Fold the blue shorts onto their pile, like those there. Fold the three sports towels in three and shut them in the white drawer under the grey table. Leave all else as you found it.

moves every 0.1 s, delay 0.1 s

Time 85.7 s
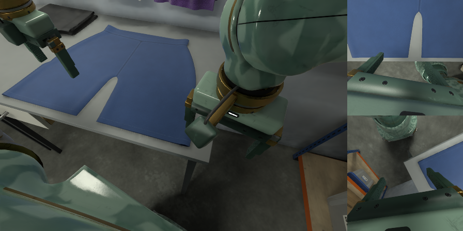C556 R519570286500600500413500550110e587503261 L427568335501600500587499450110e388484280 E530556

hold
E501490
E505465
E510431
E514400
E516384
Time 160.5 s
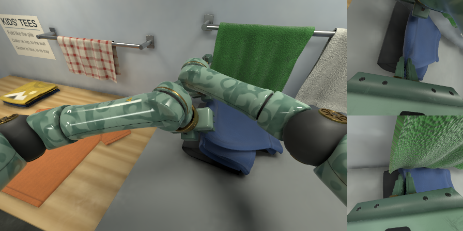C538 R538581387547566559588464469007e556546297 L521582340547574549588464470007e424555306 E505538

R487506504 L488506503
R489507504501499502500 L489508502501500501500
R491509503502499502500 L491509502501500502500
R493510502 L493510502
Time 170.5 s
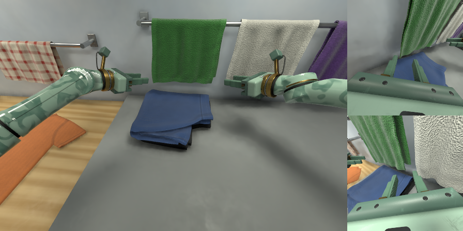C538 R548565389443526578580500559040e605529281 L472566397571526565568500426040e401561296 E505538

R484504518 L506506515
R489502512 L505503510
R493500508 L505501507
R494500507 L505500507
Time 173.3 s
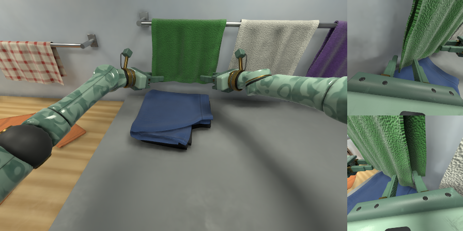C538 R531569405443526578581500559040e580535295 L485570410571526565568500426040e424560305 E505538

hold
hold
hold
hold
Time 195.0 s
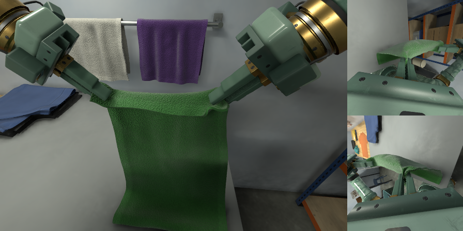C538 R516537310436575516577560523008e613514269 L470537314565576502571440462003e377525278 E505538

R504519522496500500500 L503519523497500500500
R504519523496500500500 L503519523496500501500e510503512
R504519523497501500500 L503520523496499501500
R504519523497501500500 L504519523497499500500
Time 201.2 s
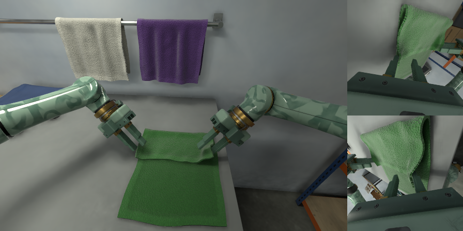C538 R522597333433573483574567495036e601546285 L473597338562572470573433490035e396553296 E505538

R513495498 L487496500
R513495498 L487496501
R513496499 L487496501
R513496499 L487495501
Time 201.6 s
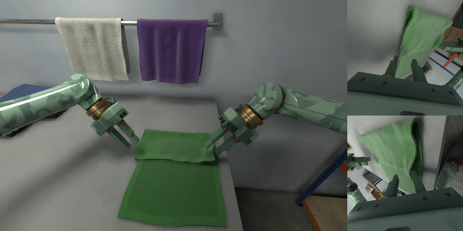C538 R527596333433573483574567495036e604545283 L468596339562572470573433490035e394552294 E505538

R513495497 L487494500
R514491494503500500500 L489491496503500500500
R514487490505500500500 L491487492505500500500
R515484489506500499500 L491484491506500500500
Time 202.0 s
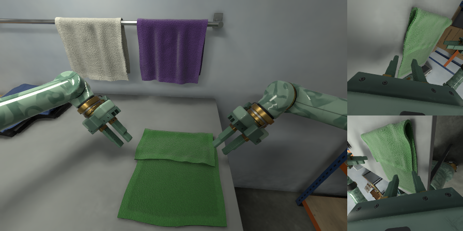C538 R533593331433573485574567497036e608544280 L462593338563573472573433489035e391550292 E505538

R515484489506500499500 L491484491506500500500
R515484489507500499500 L491484491507500499500
R514485489506500500500 L492485492506500499500
R509490492504499500500 L495490494
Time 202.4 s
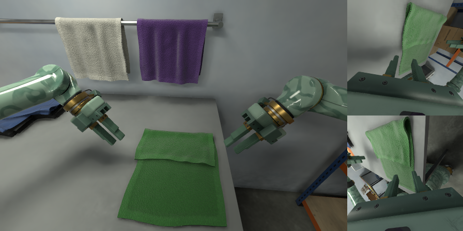C538 R539586327434575493575566503036e616541272 L458586335563575480573434483035e384548287 E505538

R503497497 L499497497501501500500
L500500500
L500500500500500500500
R499499498499501500520 L500499498501500500520
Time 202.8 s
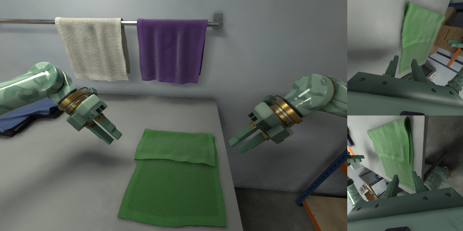C538 R541585326434575494575566505036e618540270 L458585334563575480573434481035e382547285 E505538

R497500495498507498500 L502500493503505502500
R495501492496513496500 L504502489505510504500
R494502489496516495500 L505502486507513505500
R494502489495517495500 L505502485507513505500
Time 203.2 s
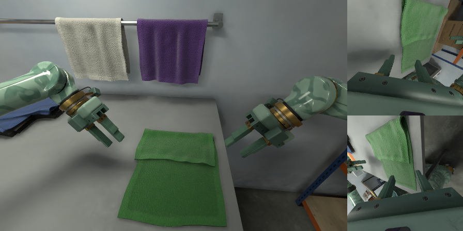C538 R539585324437577498577563493056e619539268 L459585331559578479573438471055e382547285 E505538

R493502488495517495500 L505502485507513505500
R494502489495516495500 L505502486507513504500
R494502489495516495500e501490498 L505502486507514504500
R494502489495517495500 L505502486507514505500
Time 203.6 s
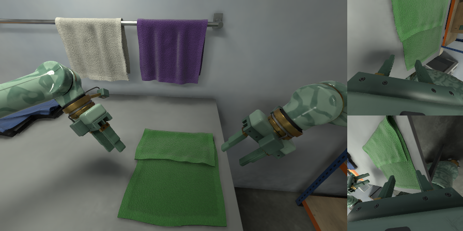C538 R537587319443582507577556470056e621537266 L461587325549584478569447451055e382546286 E505538

R494502488495517495500 L505502486507513505500
R494502488495517495500 L504503486507513505500
R494502488495517495500 L504503486507513505500
R494502488495516495500 L504502487507513505500
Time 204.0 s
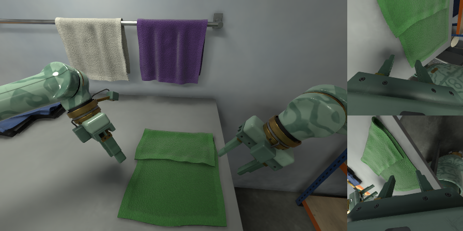C538 R534588315452587514571548448056e621533266 L462588320539590478561457433055e384546287 E505538

R494503488495516495500 L505502487507513505500
R494502488495517495500 L505502486507513504500
R495502488495517495500 L505502486507513504500
R494502487495516495500 L505501487507513505500
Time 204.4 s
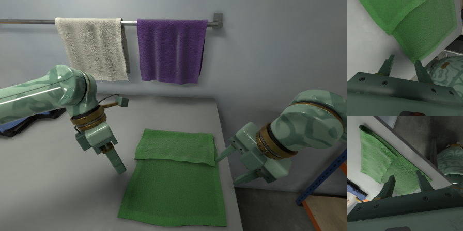C538 R532589310462591518559539430056e618531269 L464589314529594482550469419055e385545288 E505538

R494502487495516495500e486489512 L505502487507513505500
R494502487495517495500 L505502487507513505500
R494502487495517495500 L505502487507513505500
R495502487495516495500 L505501487507513505500
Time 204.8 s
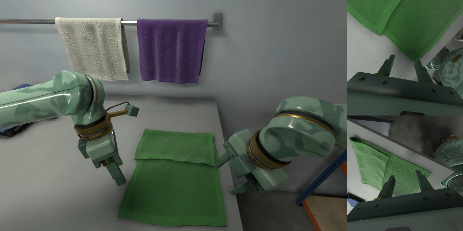C538 R530590305473595519543529415056e614527273 L466590309519597487535481408055e388544291 E505538

R495502487495516495500 L505501487507513504500
R494502487495516494500 L505502487507513504500
R494502487495517494500 L505502488507513505500
R494501487495517495500 L505501488507513505500
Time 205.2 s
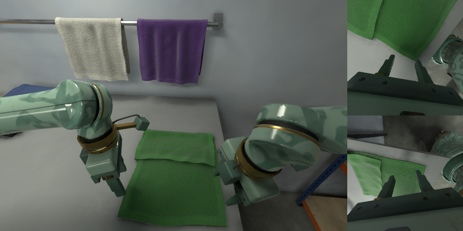C537 R527591300484597517526521406056e607524279 L468591304512599494520492402055e391543293 E505538

R495501486495516495500 L506501487507513505500
R494502486495516495500 L506501487507513505500
R494502486495516495500 L505502488507513505500
R494503487495515496500 L505503488506512504500
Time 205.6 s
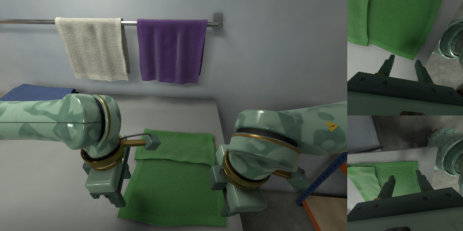C537 R525592294496599512501512401056e599523284 L471592299503600504500504400055e395542297 E505538

R495510490497510497500e487501508 L504509491504508502500
R497517493e490508507 L503516493
R497521495e494512506 L502521495
R497521496e496513505 L502521495
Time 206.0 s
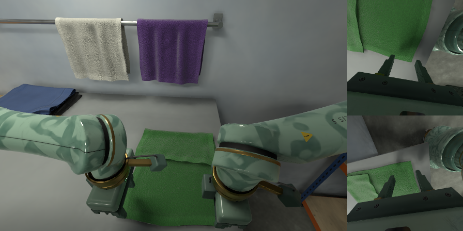C537 R523596291501600509490509401056e593524288 L472595296501600509490509401055e399544299 E505538

R498515497 L502515496
R500511498 L500511497
R500509499 L500509500
R500508500e501511501 L500508500
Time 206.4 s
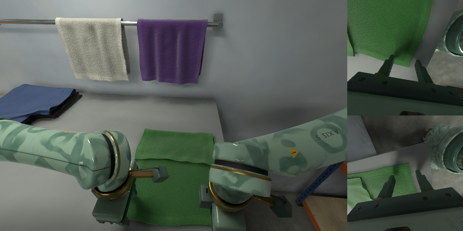C537 R522603289501600509490509401056e592529290 L473603294501600508490509401055e400549299 E505538

R500507500e502514501 L500508500
R501507499e502513501 L500507500
R500505499e501508501
L500501500
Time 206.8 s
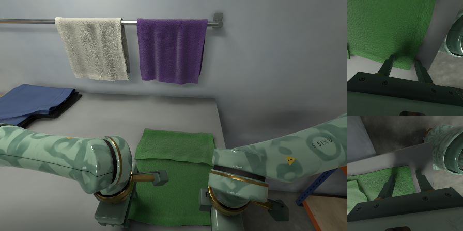C537 R522606289501600509490509401056e592533290 L473606294501600508490508401055e400552298 E505538

hold
hold
R500502501500500500460 L500502500501500500460
R500502501500500500460 L500503501501500500460
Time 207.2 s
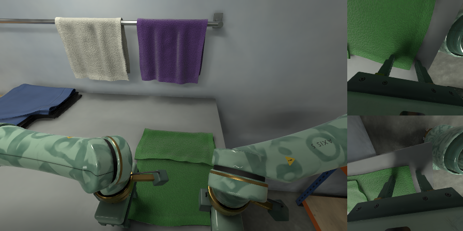C537 R522606289501600509490509401055e592534290 L473606294501600508490508401055e400552298 E505538

R500502503501500500460 L500503503501500500460
R501501504500500500492 L500502504500500500490
R501502504500500500493 L500502504500500500493
R501502504 L500502504500500500494
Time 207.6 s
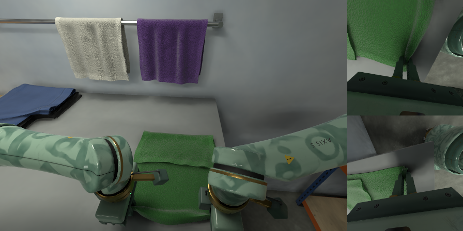C537 R522606290501600509490509401008e592534290 L473606296501600509490509401006e400552298 E505538

R501502505 L500503504
R501503505 L500503505
R501502505 L500503506
R501502505 L500503505500499500490
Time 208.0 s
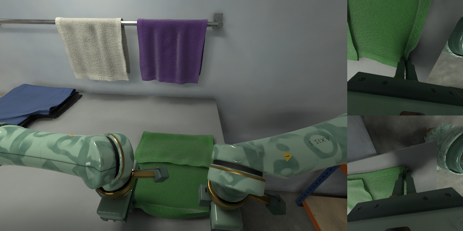C537 R523606292500600509491509401008e593534290 L473606297501600509490509401005e400552298 E505538

L500503504
hold
hold
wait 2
R500492506 L500492506
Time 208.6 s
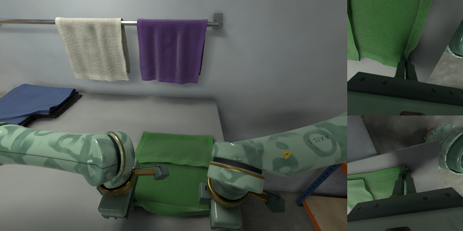C537 R523606293500600509491509401008e593534290 L473606298501600509490509401005e400552298 E505538

R500481510 L500481510
R500473512 L500474512
R500472510 L500473510
R500476514 L500476514
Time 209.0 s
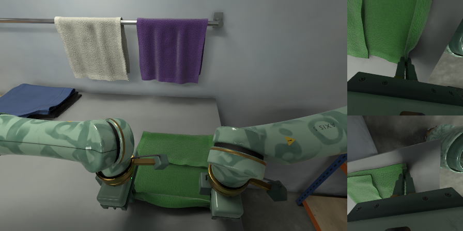C538 R523600295501600509490509401006e593530289 L473600300501600508490509401005e399547298 E505538

R501481518 L501481518
R502484519 L502484520
R502484519 L502484520
R502484519 L502483519
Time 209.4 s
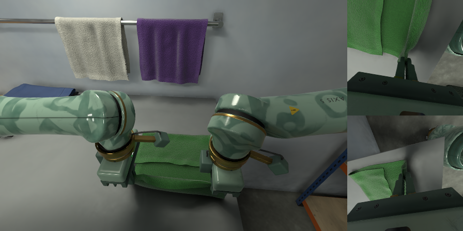C538 R523592301501600509490509401006e594525288 L473592306501600508491508401005e400541299 E505538

R502485520 L501485519
R502488521499500500500 L502489521499500501500
R502493521497500500500 L502493521497500501500
R503496521496500500500 L502495521497500500500
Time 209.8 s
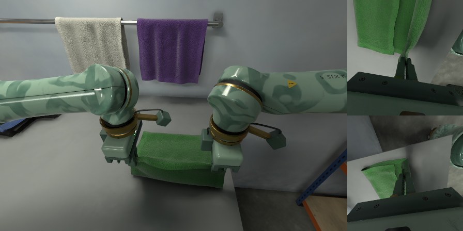C537 R524586310501600508490508401006e593522287 L474586315501600508490508401005e402538300 E505538

R503496521496501501500 L501496522497500500500
R502495521497501501500 L501496521496500500500
R502496521497500500500 L502497521496500501500
R502502522496500500500 L502502521496500501500
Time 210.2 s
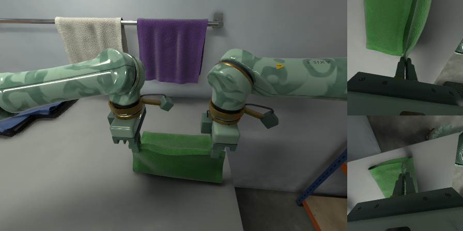C538 R525584320500600502490502401006e591522288 L475584325500600502490502401005e406537302 E505538

R502508522496500500500 L502508522496500501500
R503512521496500500500 L502511522496500500500
R503512521496500500500 L501512521496500500500
R502511521495500501500 L501512520496500500500
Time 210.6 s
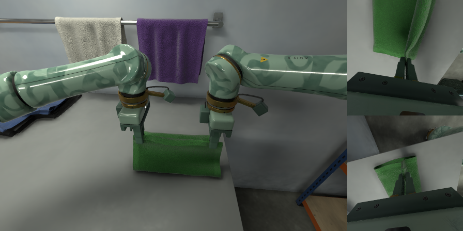C538 R526586329500600496490496401006e586524291 L476586334499600495490495401005e411539304 E505538

R502512521495500501500 L501512520496500501500
R502513519496500500500 L502513519496500501500
R502515516496500500500 L502514516496500501500
R502515514496500500500 L501515514496500500500
